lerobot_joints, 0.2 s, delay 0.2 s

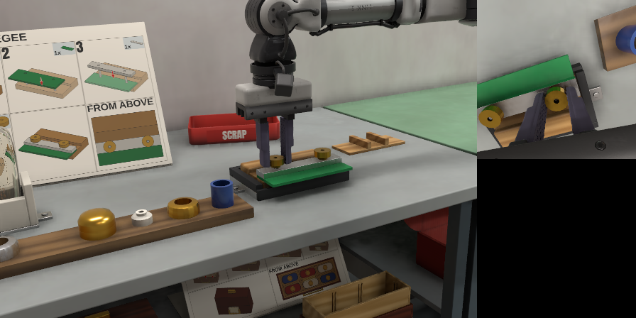R joints 18 87 -92 113 -94 89 -91, 593 285 861, 0 0 -100, -13 99 0, 26. Torso joints 632. Base. Camera -200 514 1128, 93 -20 -31, -22 -97 -5
{"j1.pos": 17.8, "j2.pos": 86.7, "j3.pos": -92.1, "j4.pos": 113.5, "j5.pos": -94.1, "j6.pos": 89.4, "j7.pos": -91.5, "grip.pos": 24, "t1.pos": 632.1, "forward.pos": 0.0, "left.pos": 0.0, "turn_left.pos": 0.0}

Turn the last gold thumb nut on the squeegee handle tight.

{"j1.pos": 18.0, "j2.pos": 86.0, "j3.pos": -91.1, "j4.pos": 113.9, "j5.pos": -94.6, "j6.pos": 90.4, "j7.pos": -36.9, "grip.pos": 14, "t1.pos": 628.0, "forward.pos": -0.1, "left.pos": 0.0, "turn_left.pos": 0.0}
